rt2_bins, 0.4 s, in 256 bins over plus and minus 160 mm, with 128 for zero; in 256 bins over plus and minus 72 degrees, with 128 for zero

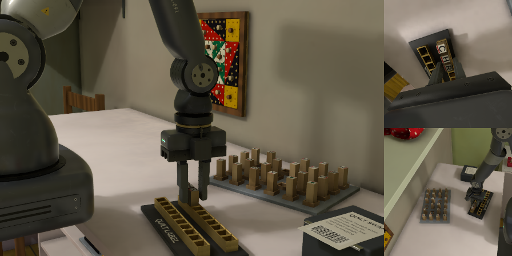R 363 -54 49, 0 0 -100, 98 -19 0, 27. Base. Camera -77 -730 351, 53 82 -21, 84 -54 1

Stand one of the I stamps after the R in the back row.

0 128 129 134 128 128 128 181 128 128 128
